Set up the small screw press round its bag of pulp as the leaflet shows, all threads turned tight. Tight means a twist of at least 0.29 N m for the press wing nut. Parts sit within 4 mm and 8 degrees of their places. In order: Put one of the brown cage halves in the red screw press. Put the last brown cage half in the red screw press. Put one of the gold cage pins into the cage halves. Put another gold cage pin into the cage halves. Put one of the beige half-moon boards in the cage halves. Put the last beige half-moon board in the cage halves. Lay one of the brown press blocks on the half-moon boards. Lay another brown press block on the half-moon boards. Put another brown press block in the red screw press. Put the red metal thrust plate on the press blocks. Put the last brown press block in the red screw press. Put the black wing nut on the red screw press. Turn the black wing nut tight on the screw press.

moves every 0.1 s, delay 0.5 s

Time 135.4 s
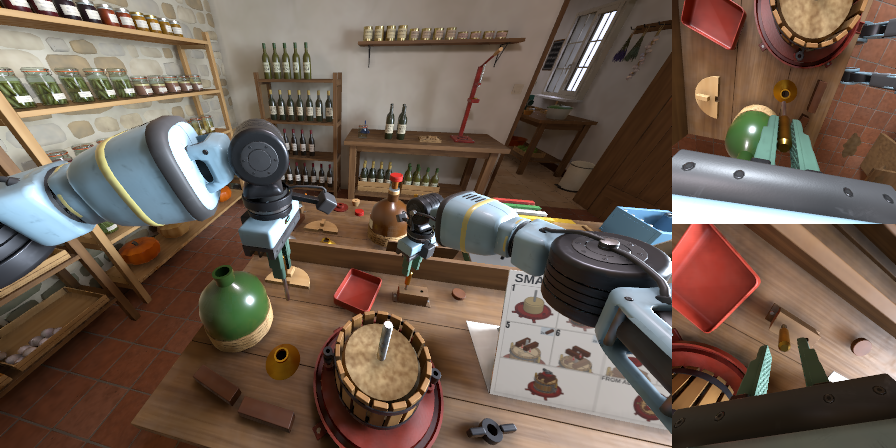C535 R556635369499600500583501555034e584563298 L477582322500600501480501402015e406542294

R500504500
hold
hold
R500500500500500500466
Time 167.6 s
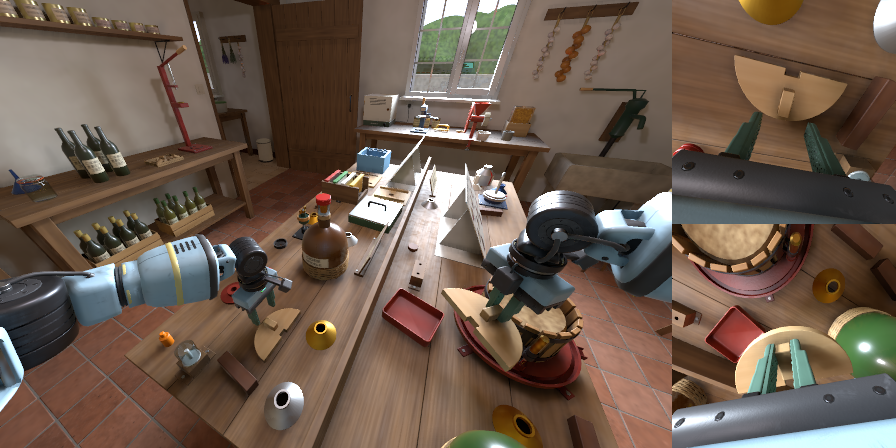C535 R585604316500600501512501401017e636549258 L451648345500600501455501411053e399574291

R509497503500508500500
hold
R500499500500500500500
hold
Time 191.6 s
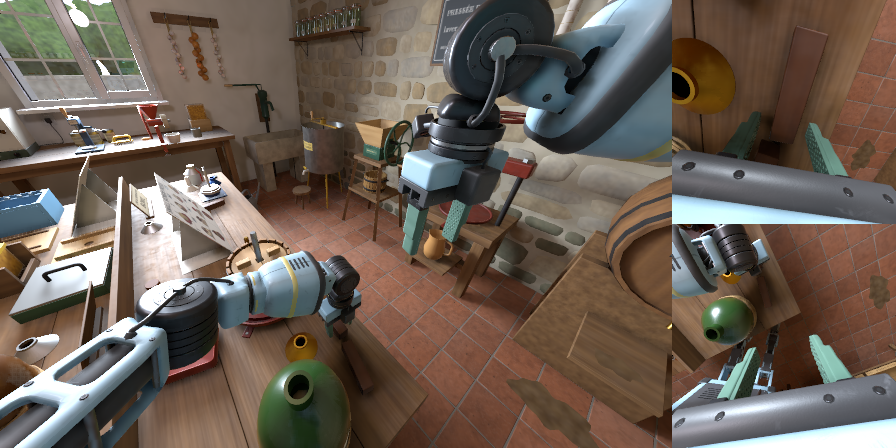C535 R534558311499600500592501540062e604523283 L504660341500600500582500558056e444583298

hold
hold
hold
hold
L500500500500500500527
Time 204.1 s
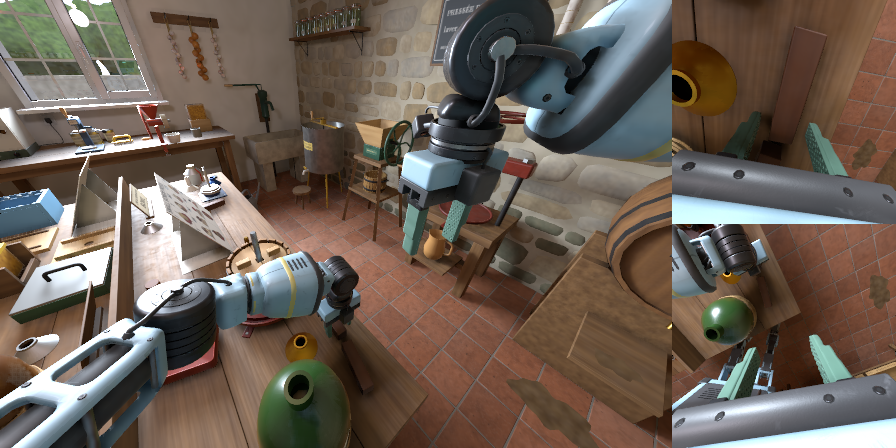C535 R534558311499600500592501540062e604523283 L503660341500600500582500557056e443583298

L500476500e495487503
L501483500
L501490500
L500497500
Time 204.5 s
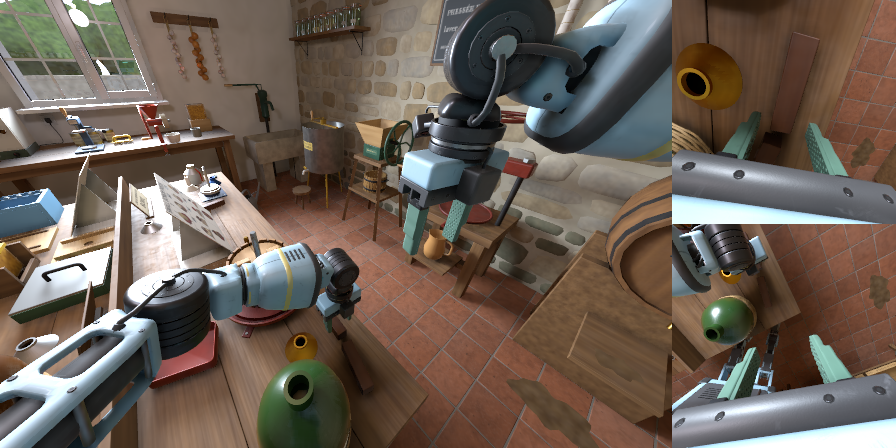C535 R534558311499600500592501540062e604523283 L503651341500600500582500557056e440578299

hold
hold
L500500500
L500503500
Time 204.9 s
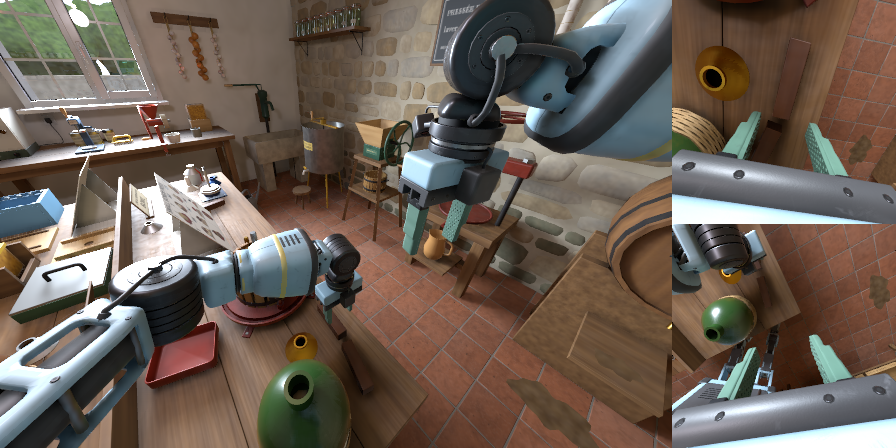C535 R534558311499600500592501540062e604523283 L503643341500600500582500557056e439574300

L500508500
L499516499
L499525499500501499500
L500530499
L500528500
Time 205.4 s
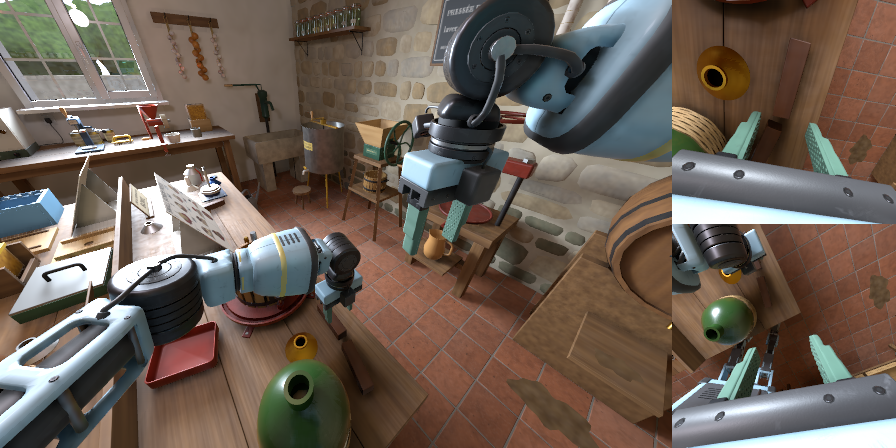C535 R534558311499600500592501540062e604523283 L503643341500600500582500557056e439574300

L500522500
L499514500
L499507500
hold
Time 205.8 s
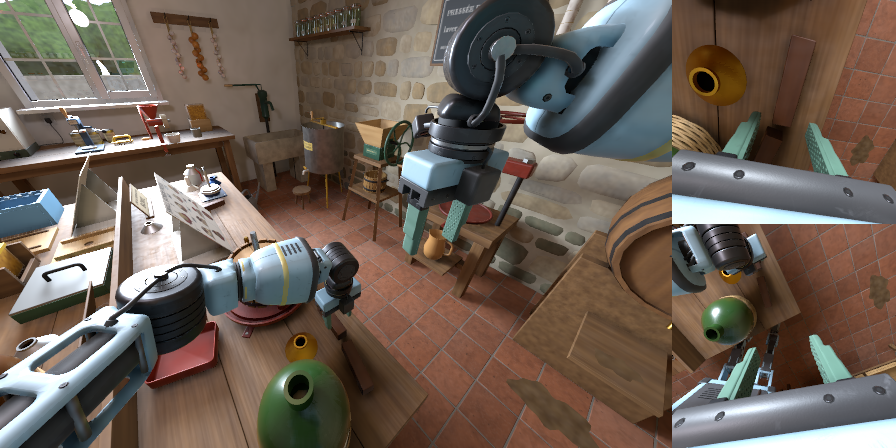C535 R534558311499600500592501540062e604523283 L503653341501600500583500556056e440579299

hold
L501500500500500500460
L500500500500500500460
L500500500500500500460
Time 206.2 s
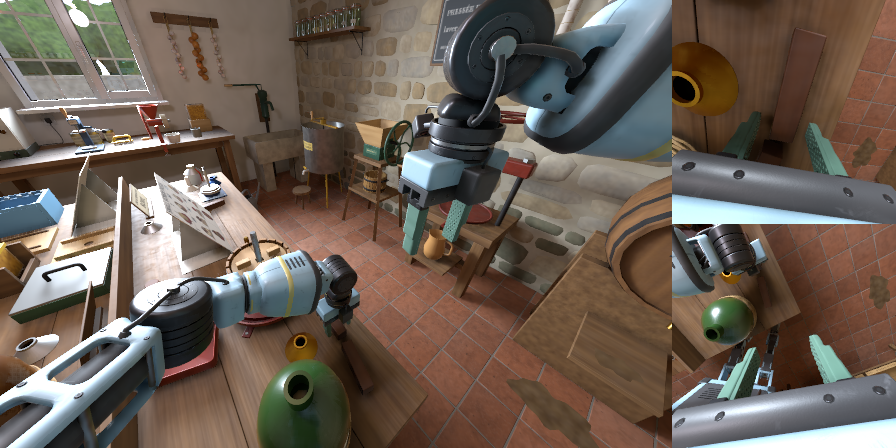C535 R534558311499600500592501540062e604523283 L502660341501600500583500556056e442583298

L500500500500500500461
hold
hold
hold
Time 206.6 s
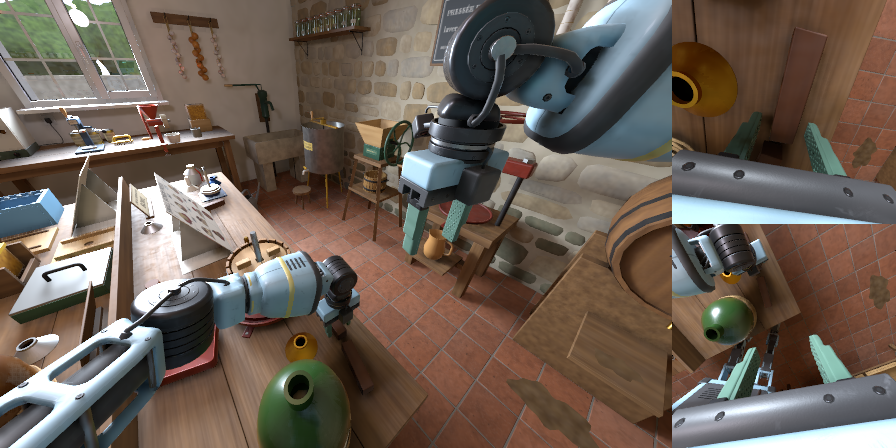C535 R534558311499600500592501540062e604523283 L503660341501600500583500556039e442583298

hold
L500500500500500500527
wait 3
L500498500
L500493500
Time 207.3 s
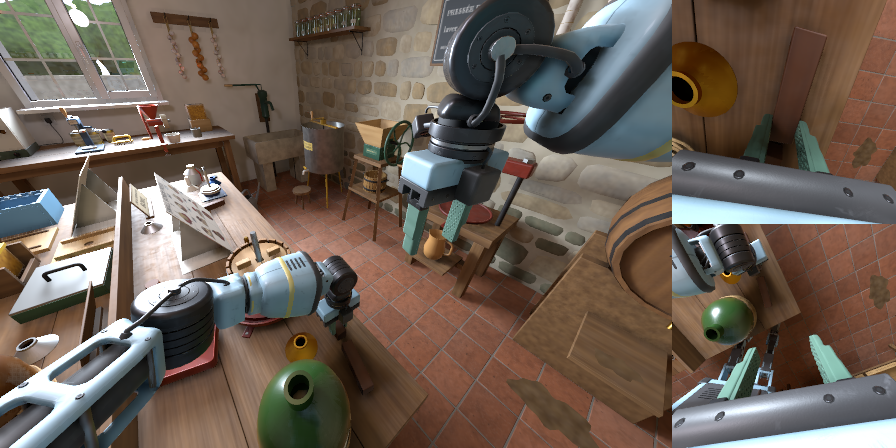C535 R534558311499600500592501540062e604523283 L503660341501600500583500556030e442583298

L500486501e497489504
L500478500
L500473500
L500471500
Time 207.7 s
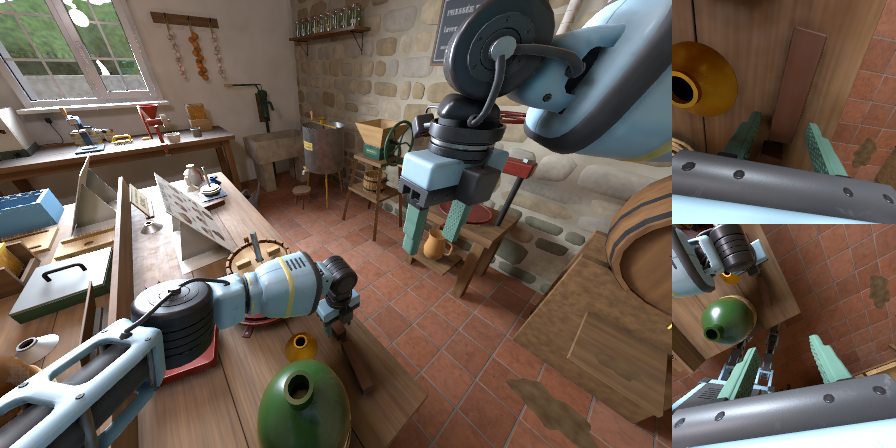C535 R534558311499600500592501540062e604523283 L503660341501600500583500556056e442583298

L500476500500500501500
L500483500
L500491500
L500497500
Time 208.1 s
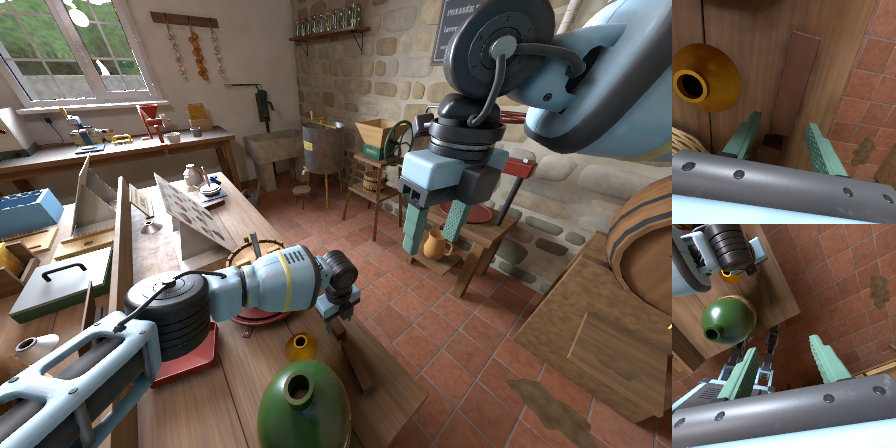C535 R534558311499600500592501540062e604523283 L503652341501600500583500556056e440578299

hold
hold
L500505500
L500512500
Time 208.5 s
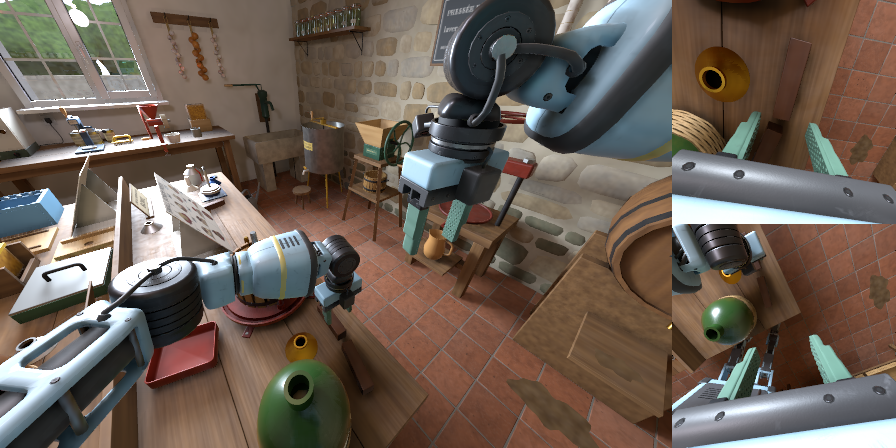C535 R534558311499600500592501540062e604523283 L503643341500600500583500556056e438574300

L499522499
L499528499
L500529500e506512496
L500525500500501499500e506510496
L500518500e504508497
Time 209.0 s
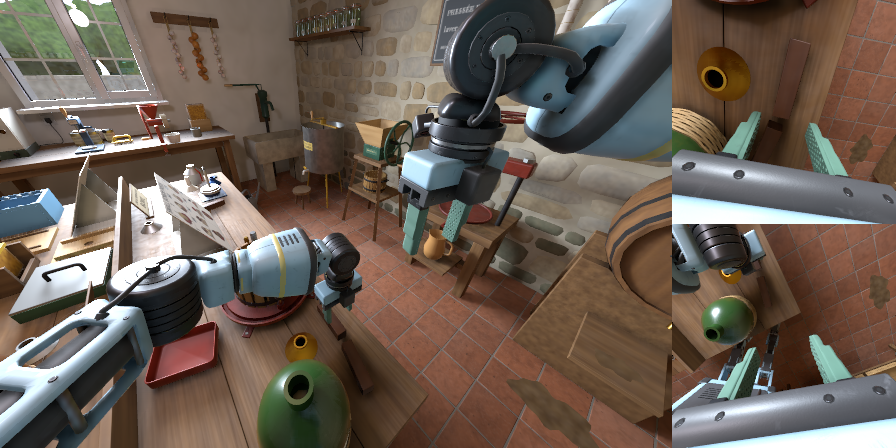C535 R534558311499600500592501540062e604523283 L503644341500600500583500556056e439575300

L500511500500500500500
hold
hold
L500500500500500500460
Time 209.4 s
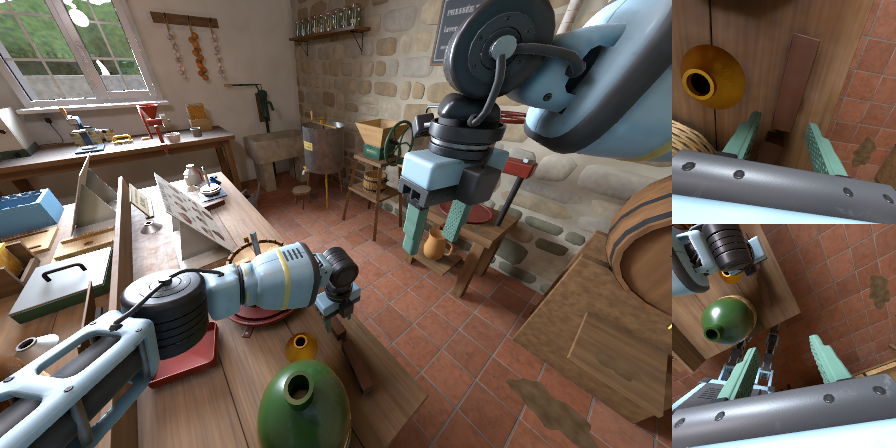C535 R534558311499600500592501540062e604523283 L503656341500600500583500556056e441581298

L500500500500500500460
L500500500500500500460
L500500500500500500466
hold
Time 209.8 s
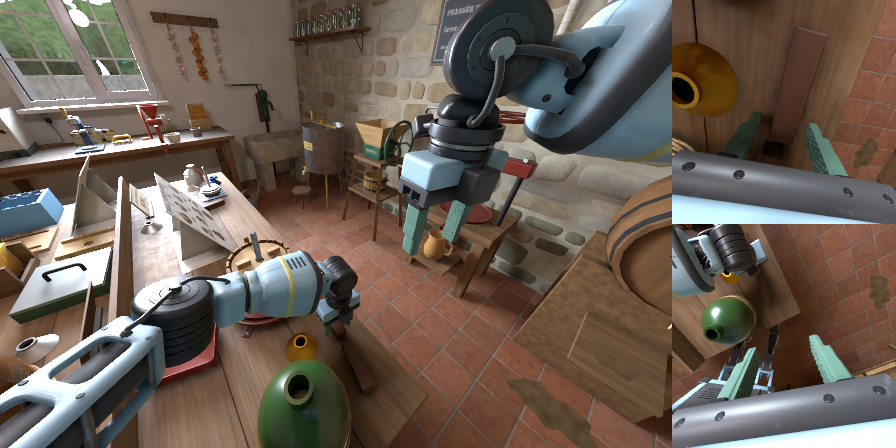C535 R534558311499600500592501540062e604523283 L503660341500600500583500556056e442582298

hold
hold
hold
R498507500500500500497 L500495500
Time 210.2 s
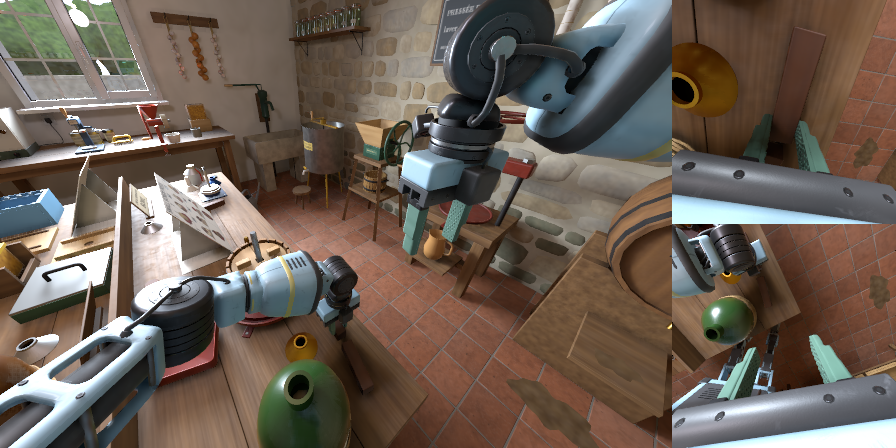C535 R534558311499600500592501540062e604523283 L503660341500600500583500556029e442582298

R496516501 L499488500
R493528501 L498477501500502500500
R491538501 L496468502500506500500
R489546501 L490460503500512500500
R488549501 L484456505500518500500
R487549502e493519510 L480454507500524500500e478471504
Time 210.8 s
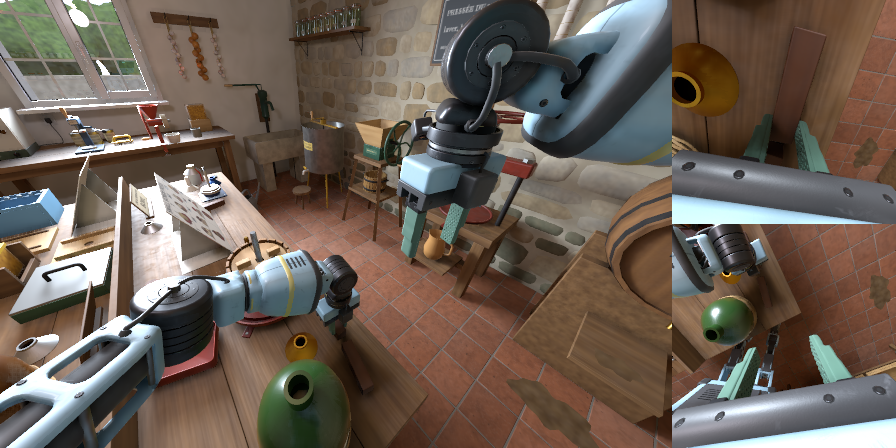C535 R533561311499600500592501540062e604524283 L502658341500600500583500556029e441581298

R487550502e492519510 L478454507500527500500
R488550501 L476454508500527500500
R488550501 L472459508500527501500
R488549502 L466465511500528501500
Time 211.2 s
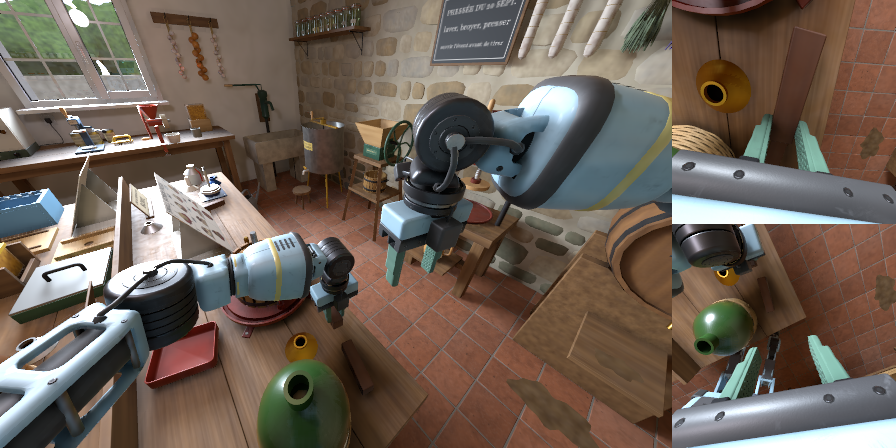C535 R529580312499600500592501540059e602533288 L498641342500600500591500541029e434573300

R488550502 L460473513500528500500
R487550502 L455479514500528500500
R487549502e485524507 L453482515500528501500e473488492
R489549501e485523506 L452483516500528501500e476488492
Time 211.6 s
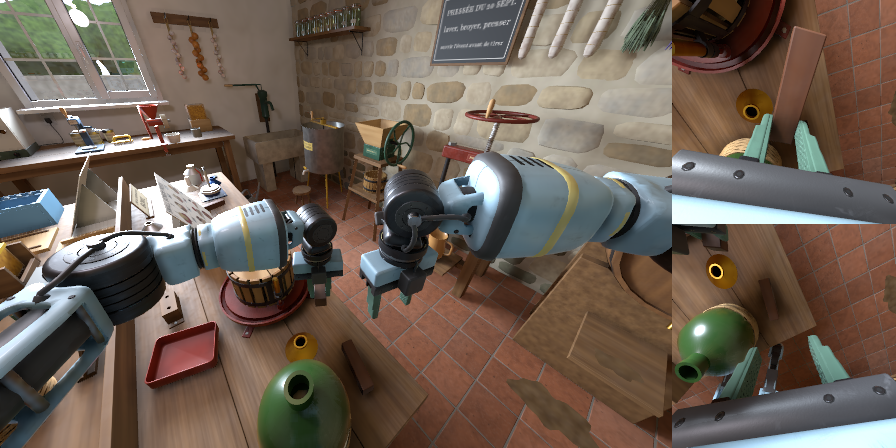C535 R523602312499600500592501539059e598542292 L488622345500600500600500501029e424562301

R490548501 L452483515500527500500e477491492
R493544501 L454484514500526500500e480493492
R495538501 L459485514500524500500e485493493
R498528500 L469488510500518501500
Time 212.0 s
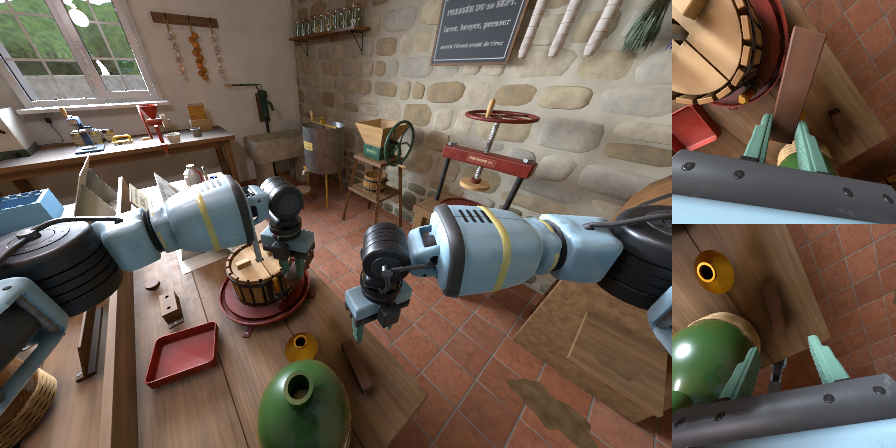C535 R517624313499600499592501539059e592554296 L469612351500600500591500460029e412557298

R500518499 L480494506500512501500
R500507500 L491496503501506500500
R500502500
hold
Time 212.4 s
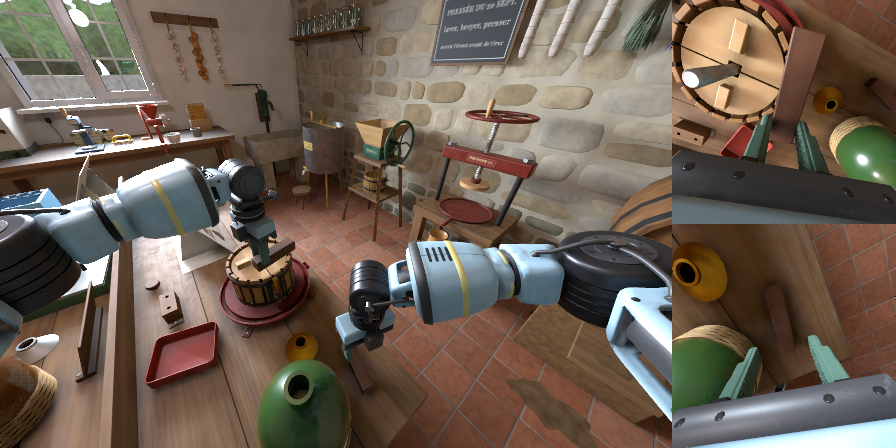C535 R514643314499600499592501539059e586564298 L449604358501600500569500428029e404553295

hold
hold
R501503497501500500497
R503507493
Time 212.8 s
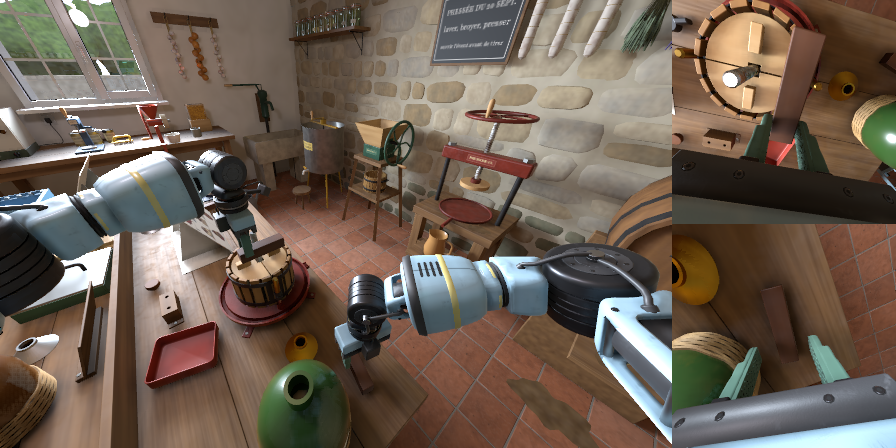C535 R514648314499600499592501539059e585567298 L444603359500600501561500421029e402552294

R505513487
R506517484
R505520486
R503519491
R502515496
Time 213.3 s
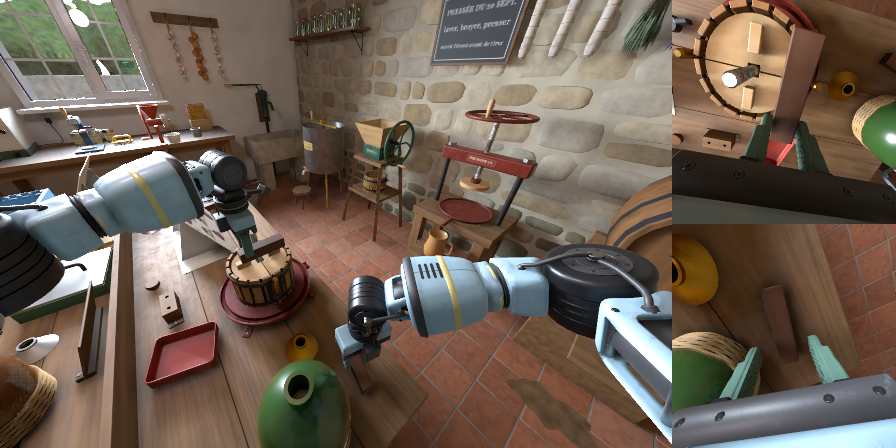C535 R514649313499600500592501539056e586567297 L444603359500600501561500421029e402552294

R501510499
R500504500
hold
R500500500500500500460
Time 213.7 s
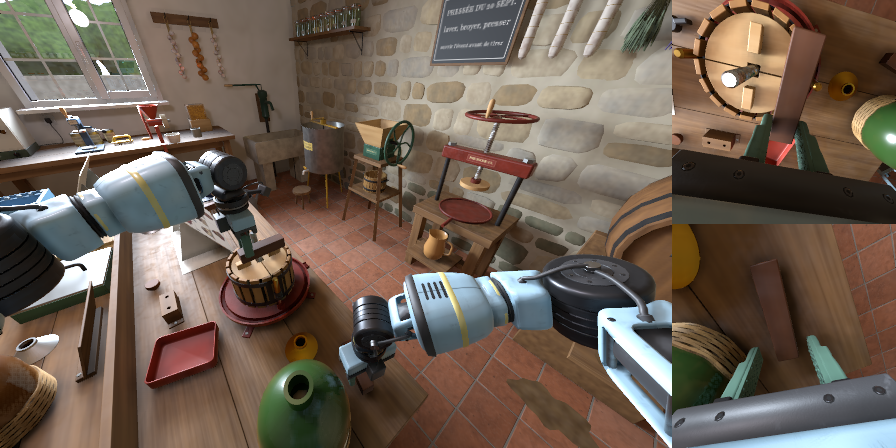C535 R516657307499600501592501538056e587572296 L444603359500600501561500421029e402552294

R500500500500500500460
R500500500500500500460
R500500500500500500460
hold
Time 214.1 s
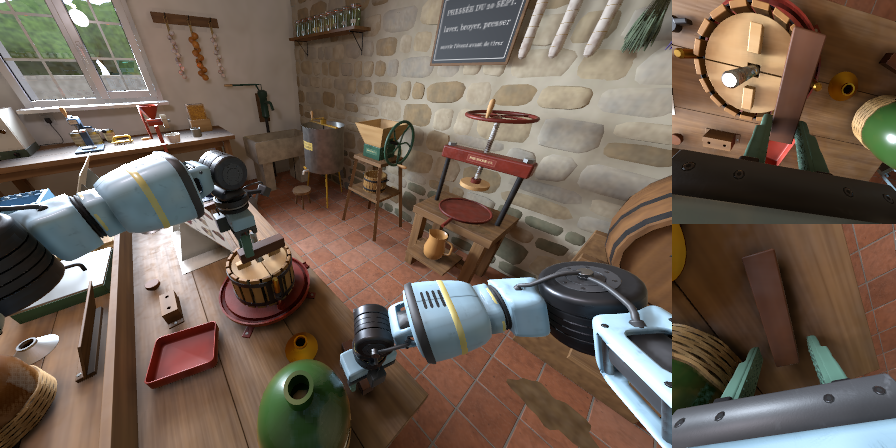C535 R516660307499600501592501538056e587574296 L444603359500600501561500421029e402552294

hold
hold
hold
R500495500 L499507502
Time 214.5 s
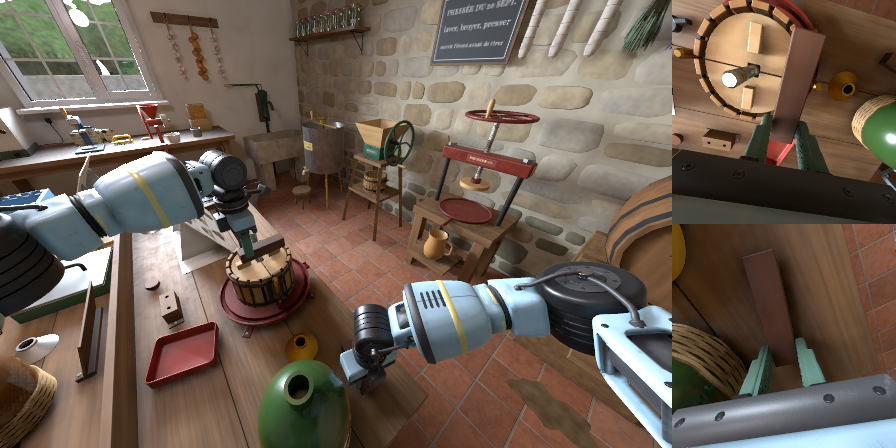C535 R516660307499600501592501538029e587574296 L444603359500600501561500421029e402552294

R500488500 L497514504
R500478501500502500500 L494522508
R502468501500506500500e506480502 L490525512
R505460501500513500500e510475500 L491521512500501500500
R508454502500520500500 L493513509
R509451502500526500500 L497504505
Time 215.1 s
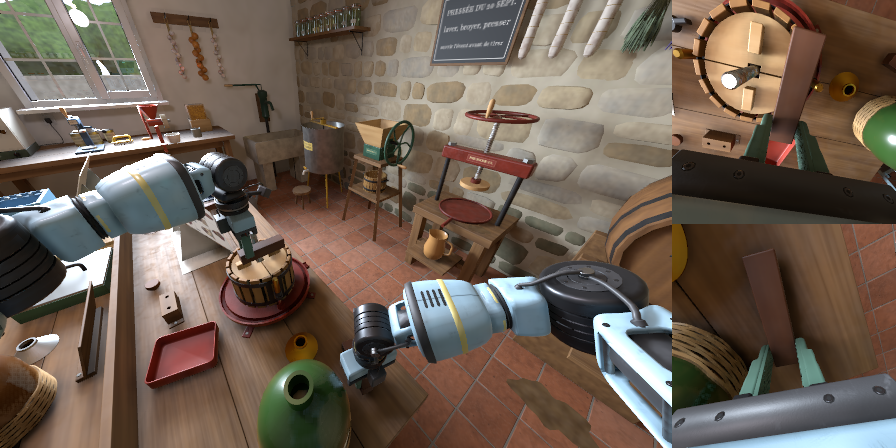C535 R516657307499600501592501538029e588573296 L443606360500600500561500421029e402554294

R512452502499530500500
R516455504500531500500 L500500500
R522461507500531500500e521477490
R531473509500531500500
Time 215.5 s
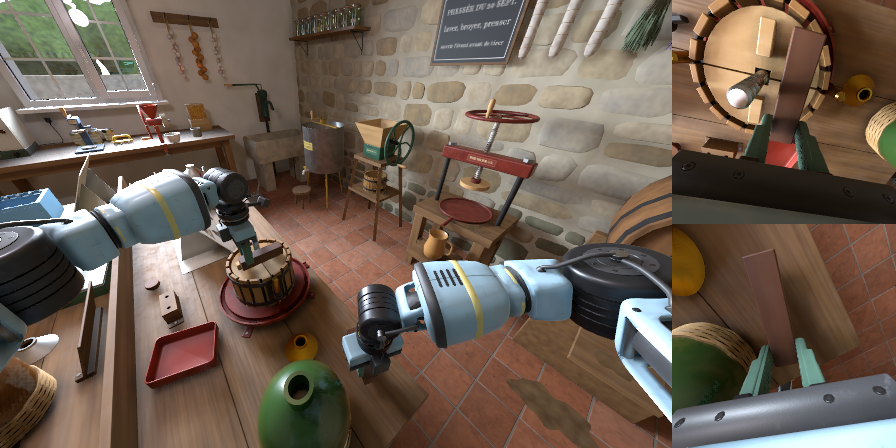C535 R519641308499600501598501521029e592563296 L440614365500600500560500420029e405558296

R540482512500531500500
R547489514500530500500
R550492514499530500500
R550494514500531500500
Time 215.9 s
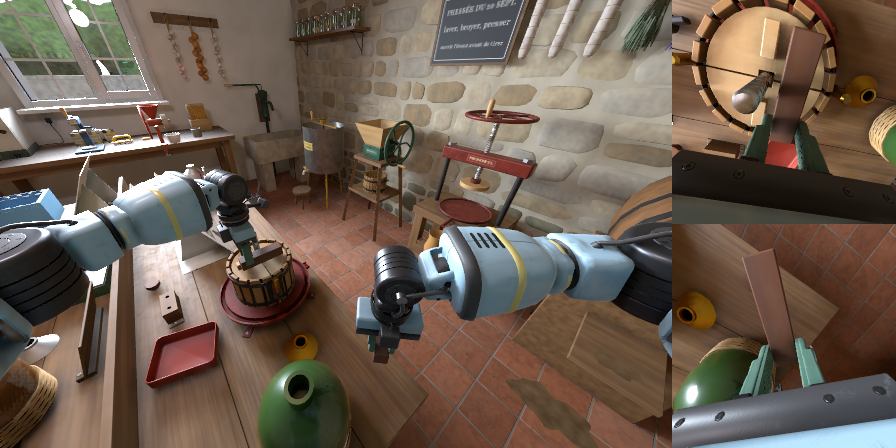C535 R526621309499600501597501475029e601553292 L440615365500600500560500420029e405559296

R550494515500531499500e528496475
R550493515500531499500e524496476
R550493515500531500500e522498476
R550493515500531500500
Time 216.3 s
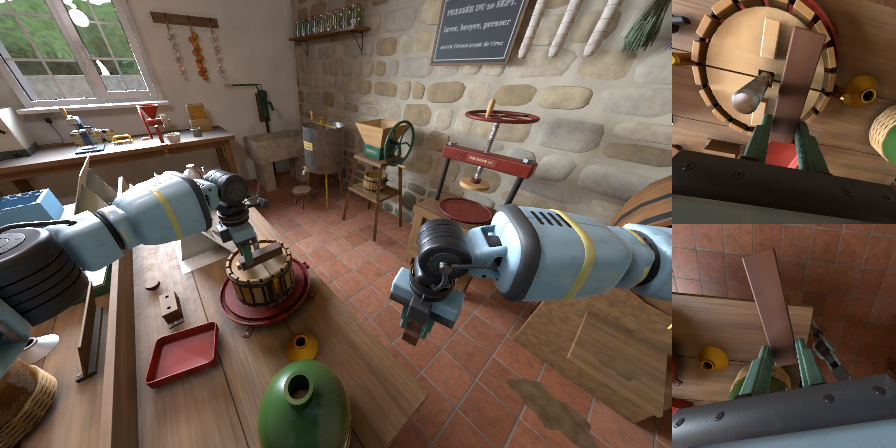C535 R545615315499600500576501435029e616551283 L440615365500600500560500420029e405558296

R550493515500531499500
R550493515500530499500
R549493514500530500500
R547494513501529500500
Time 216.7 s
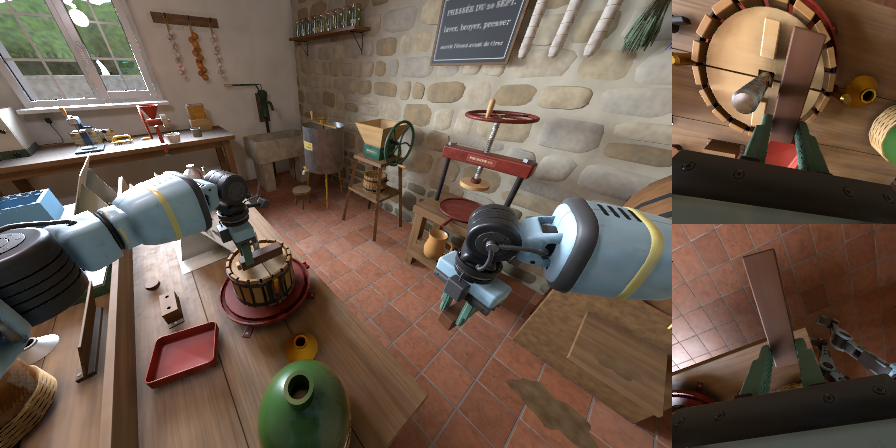C535 R567613321499600500537500407029e627550272 L440615365500600500560500420029e405558296

R543494512501527499500
R532495509500520499500
R520497506500512499500e501496498
R510499503500506499500
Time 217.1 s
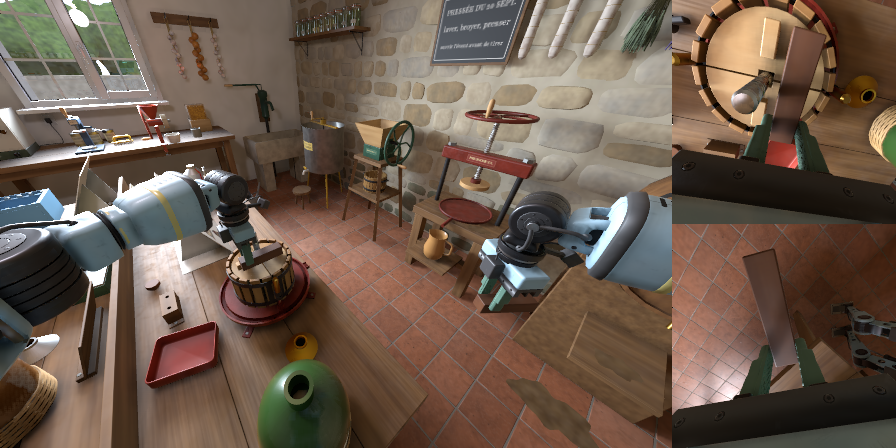C535 R589610328499600500491500400029e633551264 L440615365500600500560500420029e405559296

hold
hold
hold
L500501501
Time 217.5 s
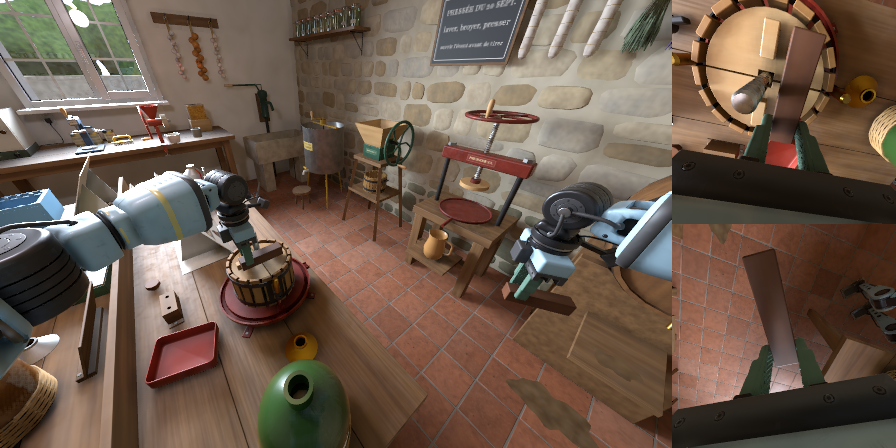C535 R603608332499600500461500408029e635550261 L440615365500600500560500420029e405559296

L500504501500499501500
L500508502
L499510502
L499511501
L500511500
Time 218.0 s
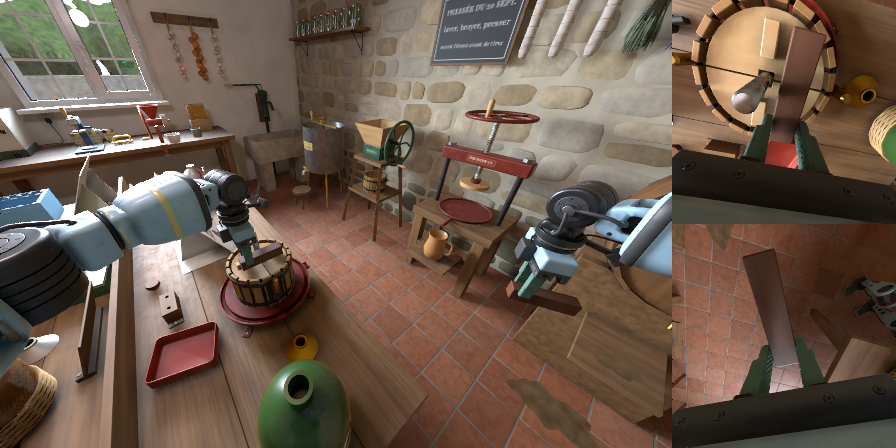C535 R604608332500600500460500408029e635550261 L440615365500600500560500420029e405559296

L501509500
L501505500500500500510
L500502500500500500506
hold
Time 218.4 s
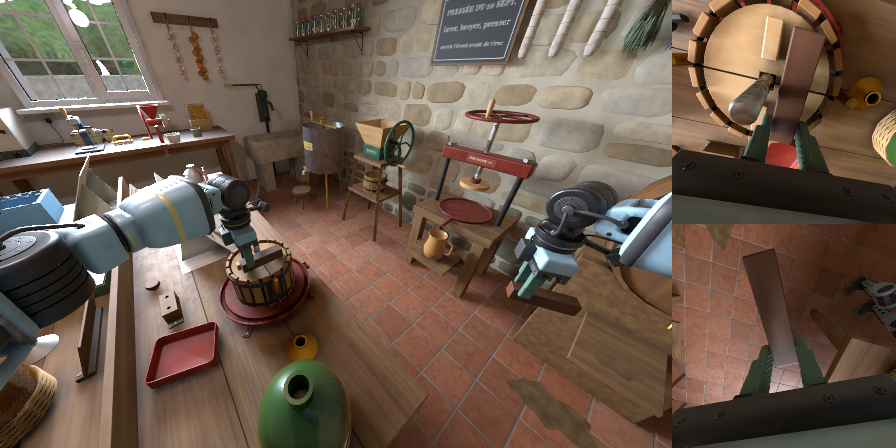C535 R604608332500600500460500408029e635550261 L439619366499600500561501421029e406561296

hold
hold
hold
R500490501 L500494500
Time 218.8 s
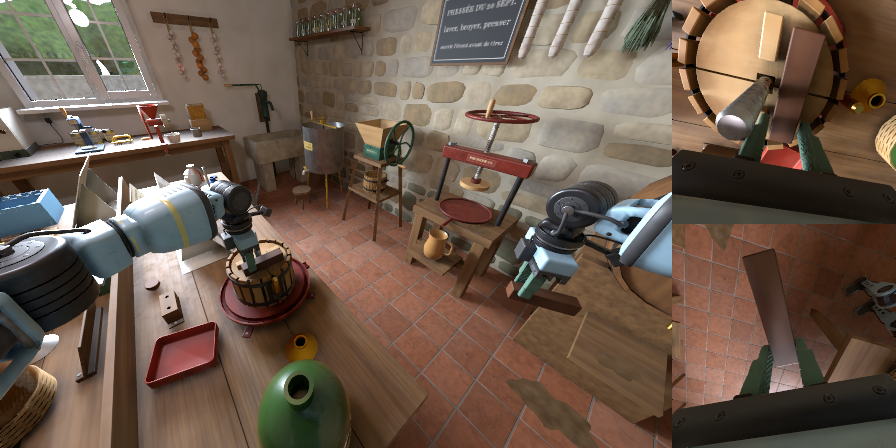C535 R604608332500600500460500408029e635550261 L439622366499600500561501421036e407562296

R501482501500500501500 L500487500
R500485500 L500478500500499500500
L499472498500497500540e497483500
R500499500 L497468497500493500540
L494469496500490500533
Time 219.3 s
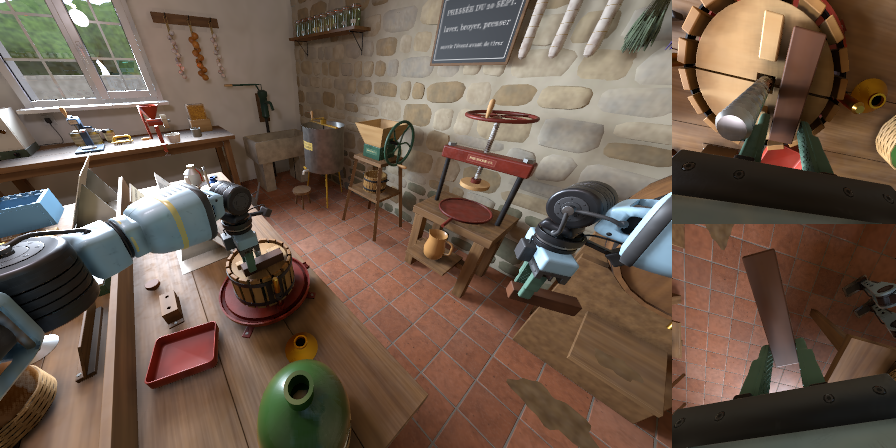C535 R604606332500600500460500408029e635549261 L439621366499600500561501421035e406562296

L492471494500487499500
L491473493500484499500
L491476493500484500500
L493478494500486500500
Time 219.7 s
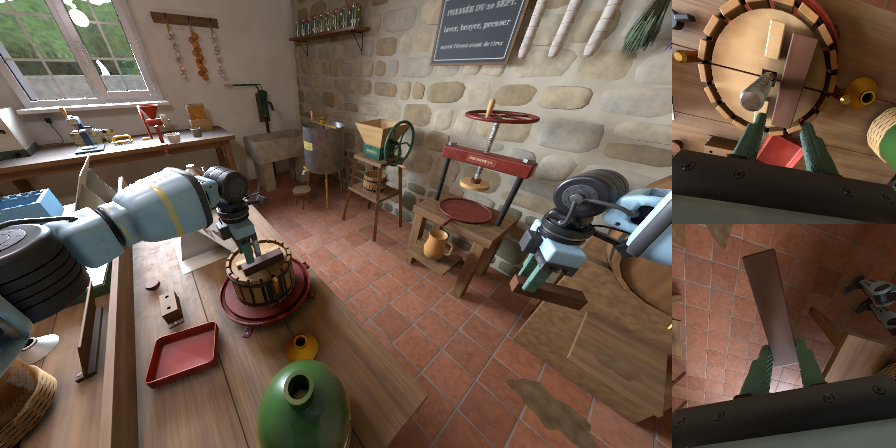C535 R604603332499600500460500408029e635548260 L439609365499600500565501424058e405555296

L495483496500489500500
L496489497500493500500
L498496498499497500500
hold
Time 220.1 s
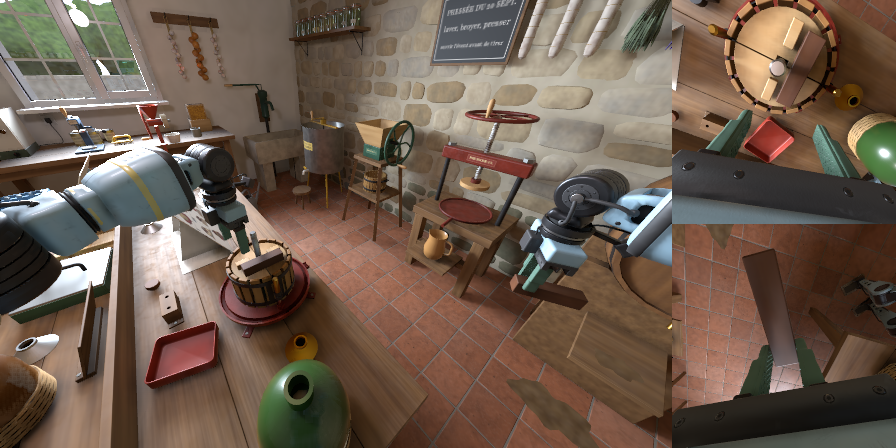C535 R604602332499600500460500408029e635548260 L435598362500600501580500440076e401550293

hold
hold
B500500502
B500501508
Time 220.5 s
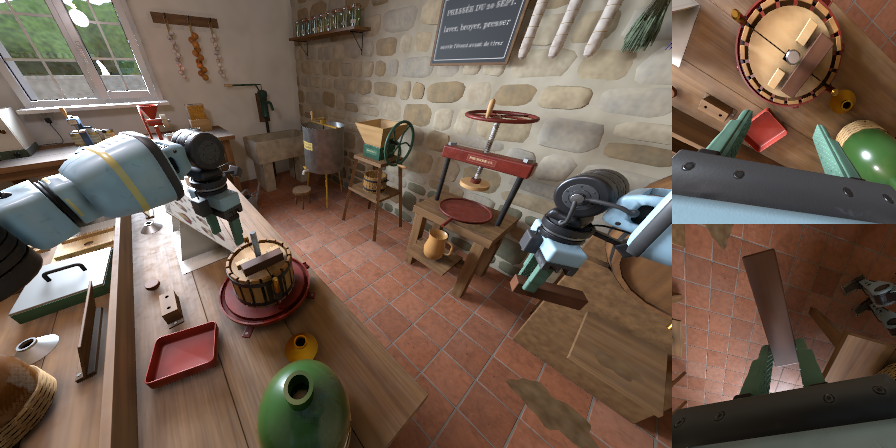C535 R604602332499600500460500408029e635548260 L433592361500600500587500450076e399548292

B500503517
B499505527
B499506535
B499508543
B498509551
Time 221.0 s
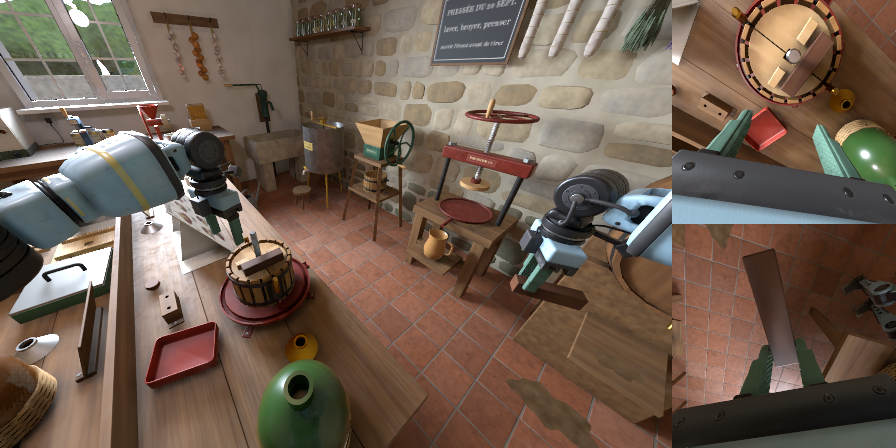C535 R604602332499600500460500408029e634548261 L433592361500600500586500450076e399548292

B498510558
B498511564
B497512569
B497512574
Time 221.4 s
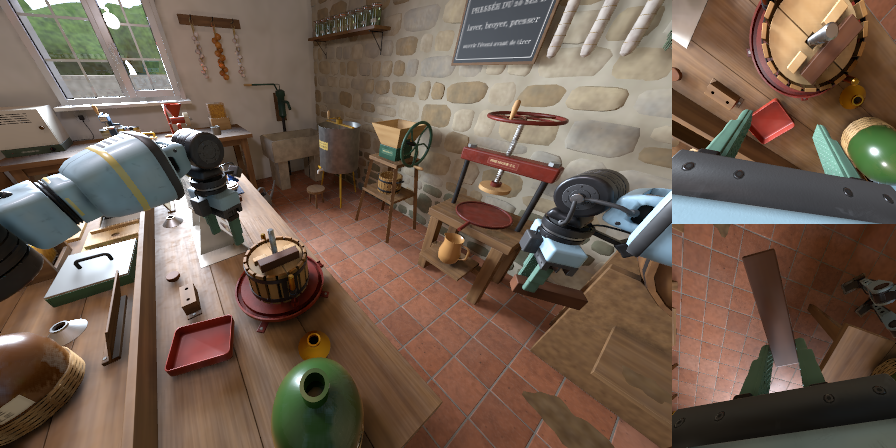C535 R604602332499600500460500408029e633548263 L433593361500600500586500450076e397548291

B497513577
B497513579
B497513581
B497514582
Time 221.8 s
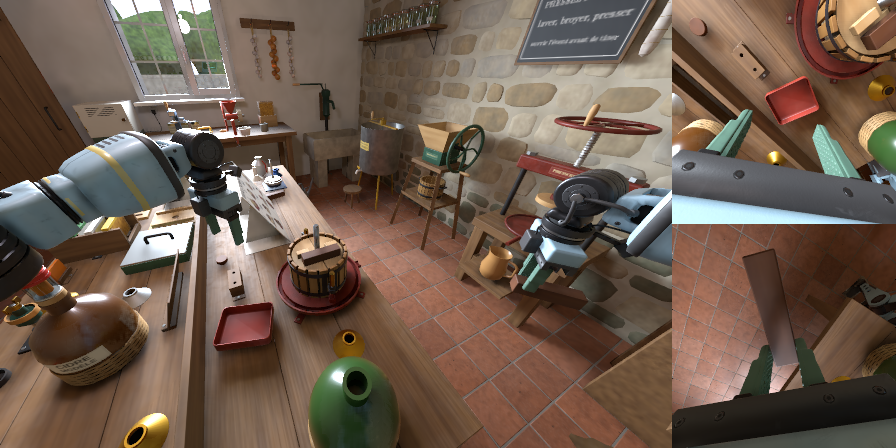C535 R604602332499600500460500408029e632548264 L433593361500600500586500450076e396548289

B497514581
B497513579
R500500500501500500500 B497513577
B498513573
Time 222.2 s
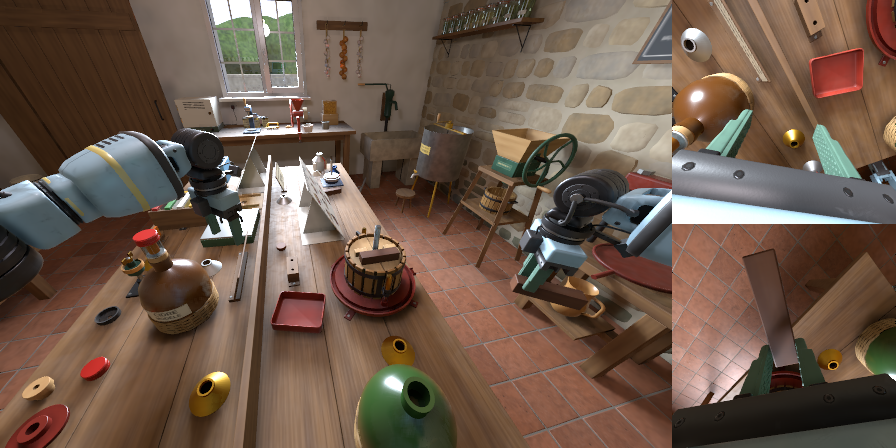C535 R604602332499600500460500408029e632548264 L433593361500600500586500450076e396548289

B498512569
B498510563
B498509557
B498508550
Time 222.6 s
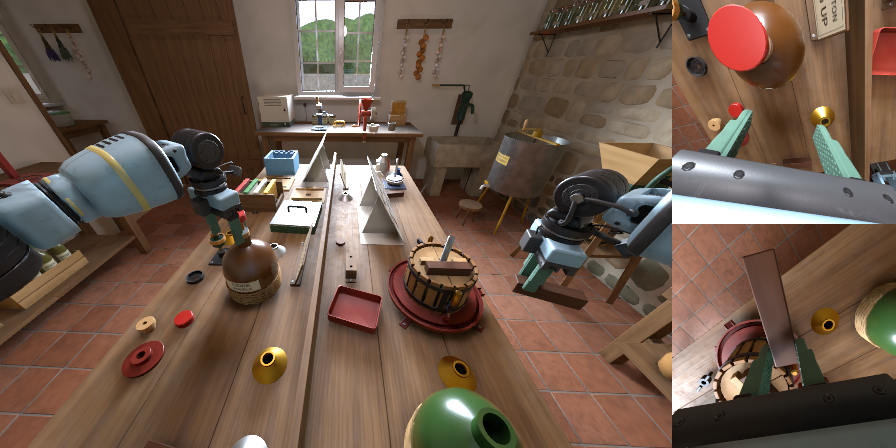C535 R604602332499600500460500408029e633548264 L434593361500600500586500450076e396548289

B499507542
B499506534
B499505525
B500503517
